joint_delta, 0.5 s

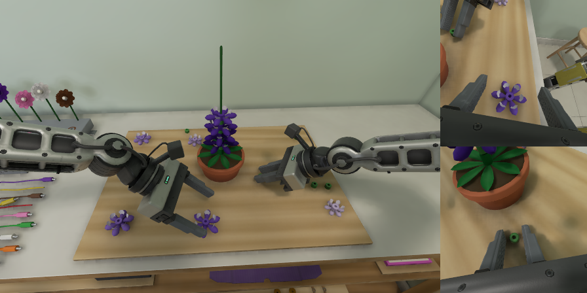R joints 87 65 -120 109 -87 12 -19, 466 -197 27, 46 58 -67, 79 -62 0, 26. L joints 98 28 -125 103 -30 30 -82, 362 -29 68, -24 -70 -67, -95 32 0, 80. Torso joints 341. Base. Head -11 42. Camera 122 -16 461, 73 -14 -67, -19 -98 0

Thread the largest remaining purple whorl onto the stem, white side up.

R500500499500498500502485 B500500500
